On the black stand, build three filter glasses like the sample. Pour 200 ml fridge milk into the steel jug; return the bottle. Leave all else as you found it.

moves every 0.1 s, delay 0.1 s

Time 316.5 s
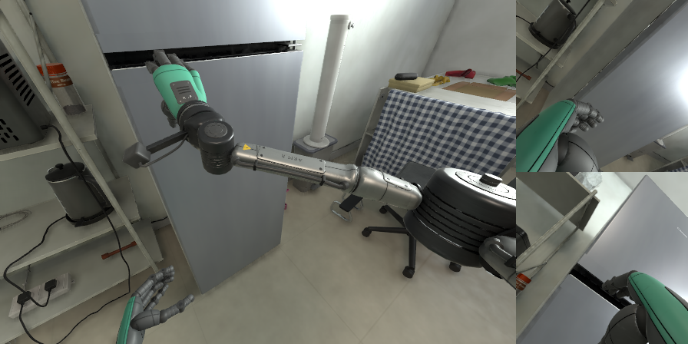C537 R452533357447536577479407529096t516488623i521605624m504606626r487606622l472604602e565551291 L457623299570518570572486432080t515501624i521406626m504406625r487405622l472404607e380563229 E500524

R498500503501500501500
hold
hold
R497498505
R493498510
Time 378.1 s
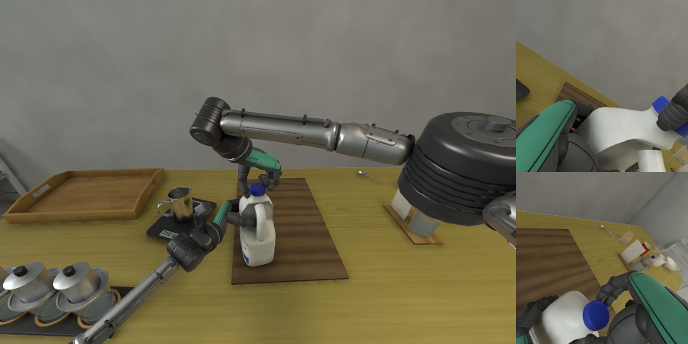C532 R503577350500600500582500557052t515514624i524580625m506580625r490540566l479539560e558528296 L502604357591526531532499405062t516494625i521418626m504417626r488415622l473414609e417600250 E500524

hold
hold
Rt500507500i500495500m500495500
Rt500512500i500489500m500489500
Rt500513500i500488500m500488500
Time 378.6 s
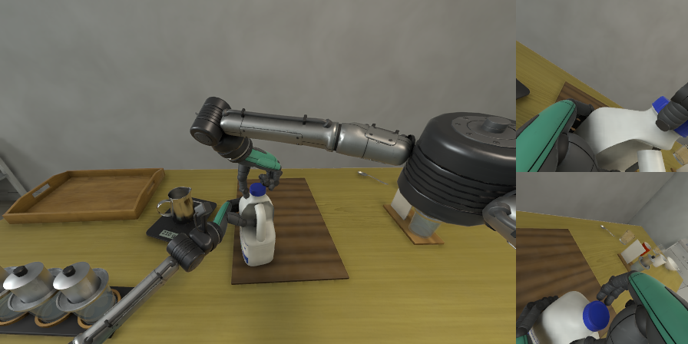C532 R503577350500600500582500557048t515516624i524578625m506578625r490540566l478539560e558529296 L502604357591526531532500405062t516494625i521418626m504417626r488415622l473414609e417600250 E500524

Rt500511500i500489500m500488500
Rt500504499i500497499m500499499r500500499
Rt502519495i499491497m500495497r500500497l500500498
Rt503533488i498485495m500489494l501500497
Rt504535487i498482495m499486494r500500497
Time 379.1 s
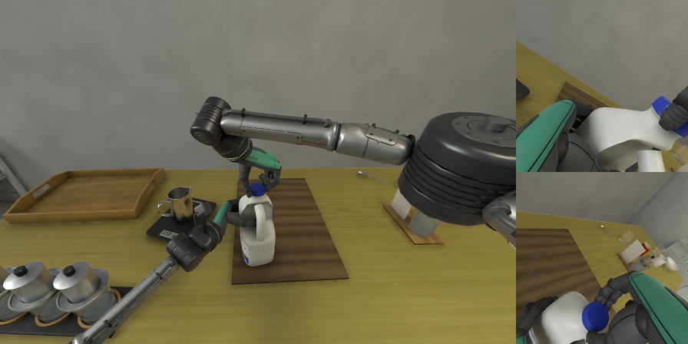C532 R503577350500600500582500557034t515523624i524573625m506570625r490540565l478539559e558529296 L502604357591526531532499405062t516494625i521418626m504417626r488415622l473414609e417600250 E500524

Rt504536486i497478494m499483494r500500497l501501497
Rt503532489i497480495m499485495r500500497 Lt494463494r501505499
Rt502526492i498482496m500488497r500500497l501500498
Rt502525492i498483496m501490496r500500497l500500498
Ri498484496m501490496l500500498
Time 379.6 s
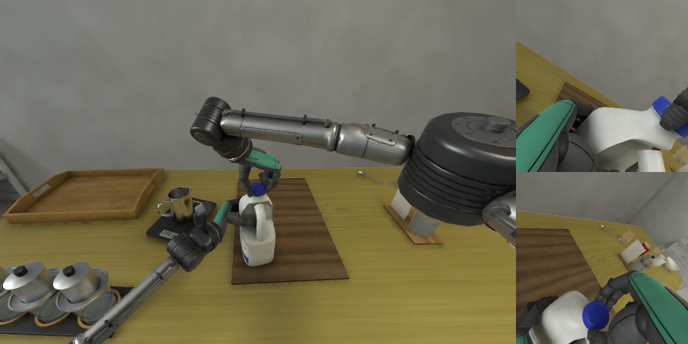C532 R503577350500600500582500557032t515524624i524572625m505569625r490540560l479540555e558529296 L502604357591526531533499405062t515494625i521418626m504417626r488415622l473414609e417600250 E500524

Rt503529490i497482495m500488495r500501497l500500498
Rt503532489i497480495m500486495l500501498
Rt504536486i497478494m500484494
R500499499500497500500t503529490i498482495m500487495r500501498e503495499
R500499500500491500500t502525492i498484496m500489496l500501499e507489498
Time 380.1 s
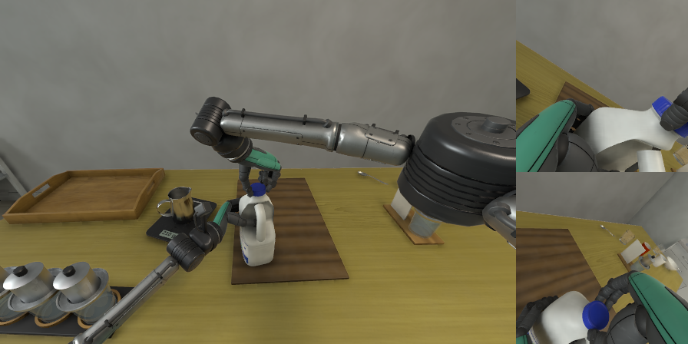C532 R503577350500600500582500557032t515524624i524572626m506569625r490541557l478541552e558528296 L502604357591526531533499405062t515494625i521418626m504417626r488415622l473414609e417601250 E500524

R501499500500484500500t502527491i498483495m500488496r499501499
R501499499500478500500t502531490i498481495m500487496r499502499e521491497
R501499499500470500500t500535487i499479494m500486495
R500498500499459500500t497536486i499477494
R499498500499451500500i499477493
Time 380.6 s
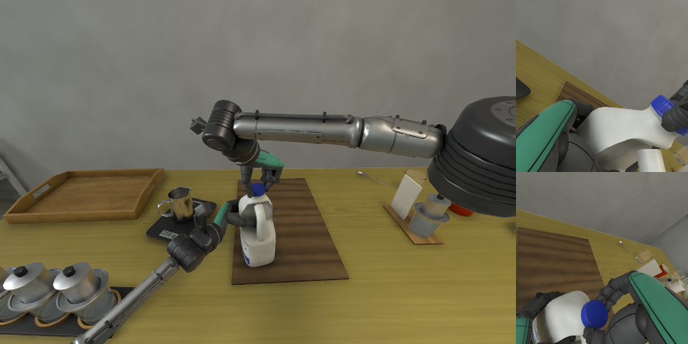C532 R503577350501600500553500585032t523523624i523573626m506566624r490543556l478542551e571525294 L502604357591526532533499406062t515494625i521417626m504417626r488415622l473414609e418601250 E500524

R498499500500448500500t493536486m500491496
R497499499500447501500
R497499499499447501500
R499500499499448500500t502534486m500487495e528513490 L502502500501501501500t497463494r500505500l499501500
R499500499500449500500
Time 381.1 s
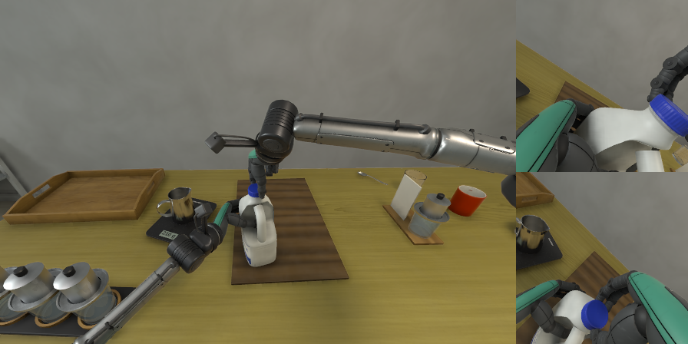C532 R503577350501600500464501593030t509526623i524572625m506568624r490543556l478542551e590530289 L502604356592525531533500405062t514494625i522418626m505417626r488415621l473414609e417601250 E500524

R499500498499449500500t509532488i497478494
R499500498499450500500
R499500498499452500500 Lt498463494i498522496l500502500
R499501498498455500500t510532488
R499501498498461500500
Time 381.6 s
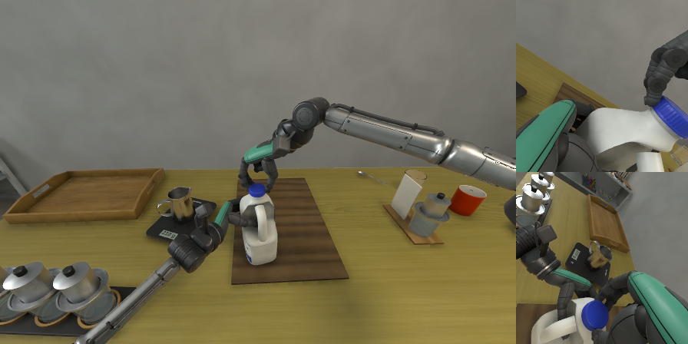C532 R503576350501600502405501530029t509526623i524572625m506568624r490543556l478542551e588539291 L503603356592525532532501405062t514494625i522418626m505417626r489415622l472414609e418601250 E500524

R499501498498470500500e478505508
R499501497499480500500 Lt500463494l500503501
Rt509531488m500487496
hold
hold
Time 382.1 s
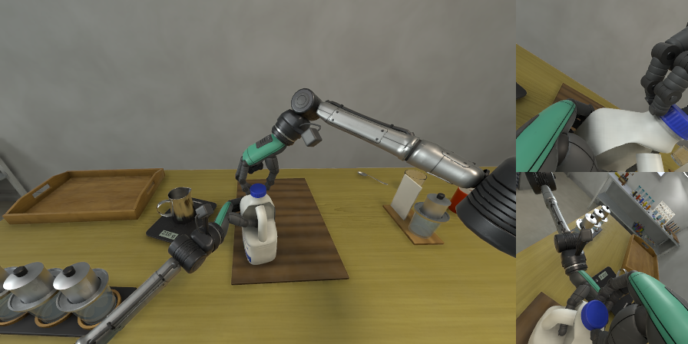C532 R503576350500600502400500492030t511526624i524572626m506568624r490543556l478542551e581540293 L503603356592525532532502405062t513495625i521418626m505417626r489415622l472414609e418601250 E500524

Rt505518495i498488497m500493498
Rt500502500i500499500m500499500 L498505499
Rt500499500i500501500m500501500 Lt502463494l500502500
Ri500502500m500502500
Rt501500500i500503500m500502500
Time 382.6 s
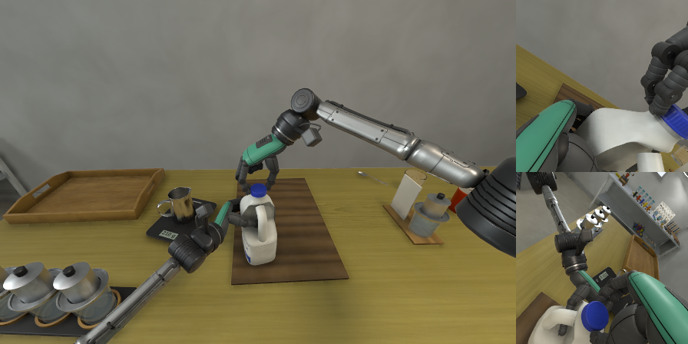C532 R503576350500600502400500492034t510522624i524574626m505569625r490543556l478542551e581540293 L503603356591525532532502405062t514495625i521418626m505417626r488415622l473414609e418601250 E500524

Rt501499500i500503500m500503500
Rt503492500i500507500m500508500r500499502l500499501
Rt505490500m501511500r500498506l500499503
Rt506491500i500503500m501510500r500499504l501497504
Rt503497500i500499500m501503500r501497505l501498506
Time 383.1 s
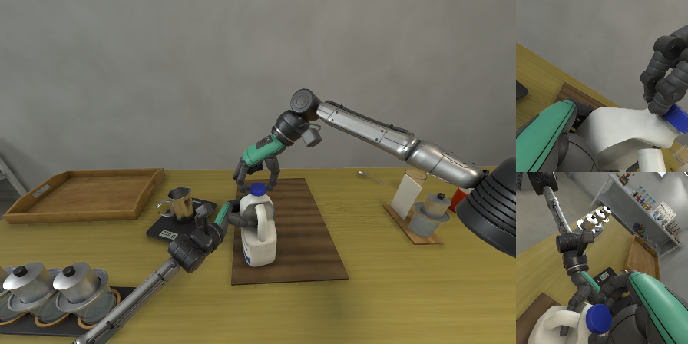C532 R503576350500600501400500492048t512516624i524580626m506577625r490542558l478541552e581540293 L503604356591526531532500405062t515494625i521418625m504417626r488416622l472415609e418601250 E500524

Rt501501500m500499500r501498504l501500503
Rl500500503
Rr500500502
Rm500499500r499500502l500500502
R500499499500503500500
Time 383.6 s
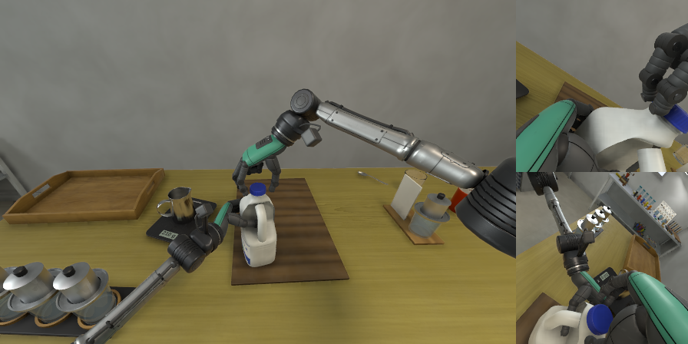C532 R503576350500600501400500492051t515514624i524579626m506580625r491539564l478539558e581540293 L503604356591526531532500405062t515494625i521418625m504417626r488416622l472415609e418601250 E500524

R500499499500510500500r500501501
R500499499500522500500r500501501
R501500500500535500500e524490490
R501499499500543500500
R500499499500546501500
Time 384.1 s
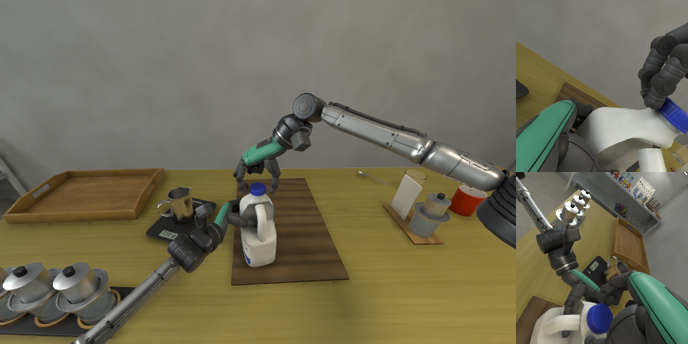C532 R503577350501600500405501531051t515514624i524579626m506579625r490540566l478540559e590537289 L502604357591526531532500405062t515494625i521418625m504417626r488416622l472415609e417601250 E500524

R499500499500547501500
R499500499500547501500e499478498
R499499499501548500500
R500499499501548500500
R500499499500547501500
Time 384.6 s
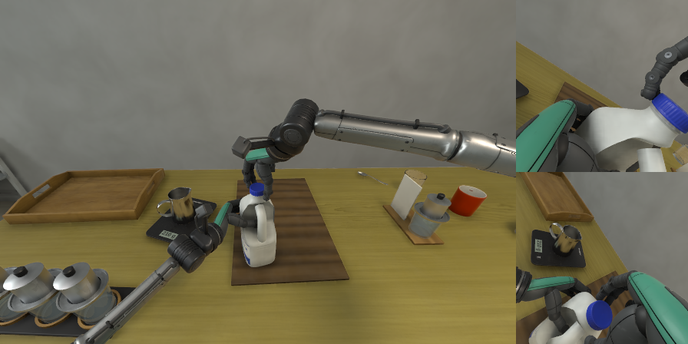C532 R503577350501600500461500592051t515514624i524579626m506579625r490540566l478540559e588527289 L502604357591526531532500405062t515494625i521418625m504417626r488416622l472415609e417601250 E500524

R500499500500547501500 Lt499463494r500505500l501502500
R500500500500548500500e460490511
R499500499500548499500
R499499499500542499500
R499500499499531500500 Ll500503501
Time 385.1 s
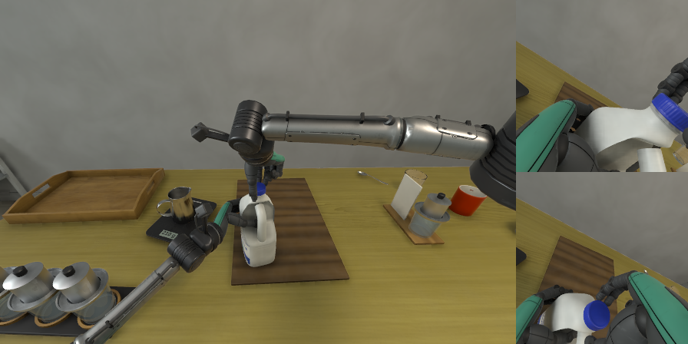C532 R503576350500600501537499593051t515514624i524579626m506579625r490540566l478540559e574524293 L502604356591526531532500405062t515494625i521418625m504417626r488416622l473416608e417601250 E500524

R500500498499520500500
hold
Ll501501500
hold
hold
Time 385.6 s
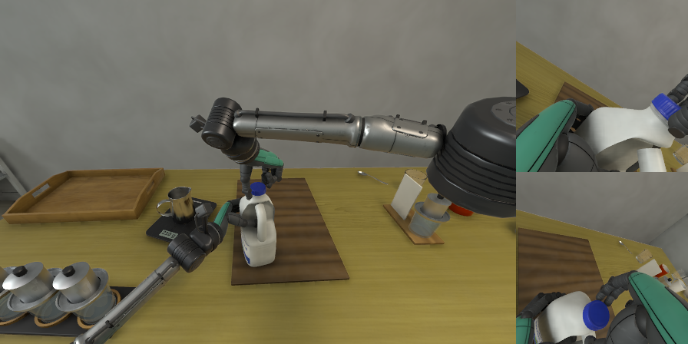C532 R503576350500600500565500576051t515514624i524579626m506579625r490540566l478540559e565525295 L502604356591526531532500405062t515494625i521418625m504417626r488416622l472416609e417601250 E500524

R501500500500500500500t500505500i500495499m500495500
R501500501t500510500i500489499m500490500
Rt500512500i500488500m500488500
Rt500510500i500493500m500489500
R500500499t500498500i499500500m501500500
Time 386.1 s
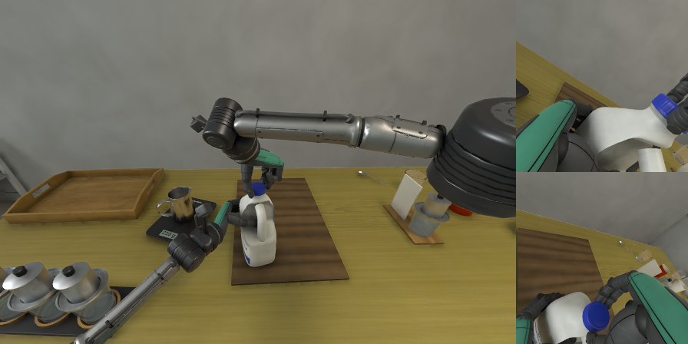C532 R503577350500600500565500576036t515521624i524572625m506571625r490540566l478540559e565525295 L502604356591526531532500405062t515494625i521418625m504417626r488416622l473415609e417601250 E500524

Rt501512497i499494498m500495498r500500499
Rt502527492i498487497m499489495r500500497l501500498
Rt503532490i498483496m499486495
Rt502525493i498486497m500489496r500500497l501501497
R500499499500499500500t503525493i498485497m500487496r500500497
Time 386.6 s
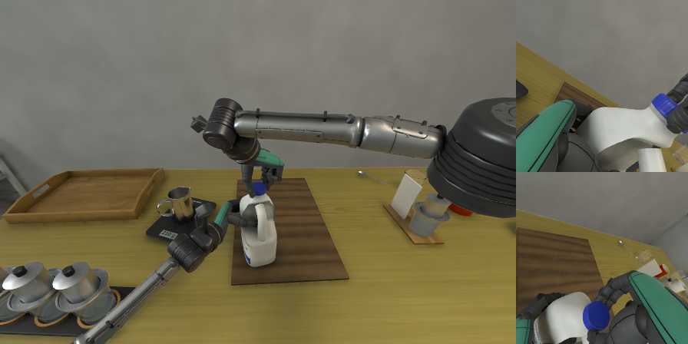C532 R503577350500600500565500576033t515523624i524572625m506569625r490540563l479540557e565525295 L503604356591526531532500405062t515494625i521418625m504417626r488416622l473415609e417601250 E500524

R500500499500493500500l500500498
R499500499500484500500r500500497l500500498e516497497
R500500500500471500500t502528491i499484495m500487495l500500498
R500500499500460500500t502531489i498482495m500486494r500501497l500501498
R500500499499455500500t501526492i499485496m500488496r500501497l500501498e539503491
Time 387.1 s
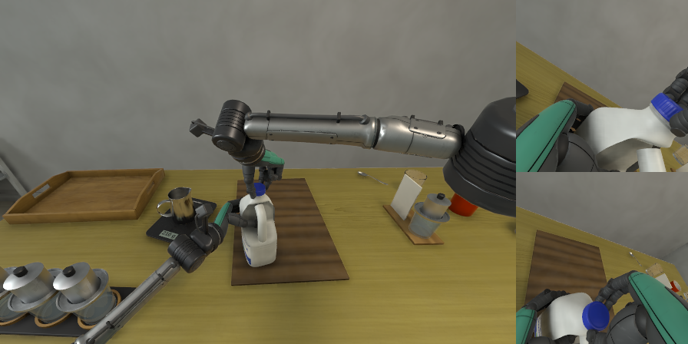C532 R503577350500600500538500593033t516522624i524571625m506569625r490540560l479540554e575525293 L503604357591526531532500405062t515494625i521418625m504417626r488416622l473415609e418601250 E500524

R500500499499454500500t502529491i498483496m499487495l500501498
R499500499500454500500t502533488i498481495m499485494r500501498l500501498
R499500499500455500500t503536486i497480494m499483493e527511491
R500501499499455500500r500501499
R500501499499454500500i497479494r499502499
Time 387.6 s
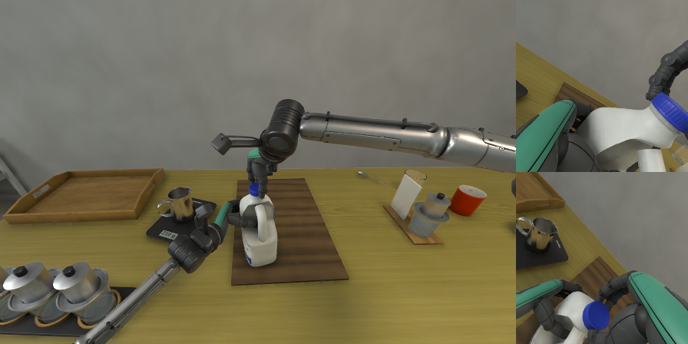C532 R503576350501600500464500593032t515523624i524572625m505569625r490541556l478542551e589528289 L503604356591525531532501405062t515494625i521418625m505417626r488416622l473415609e418601250 E500524

R500501499499454500500t504535487
R500501499499454500500
R500501499499454500500e488516507
R499501499499454500500
R499500498499454500500
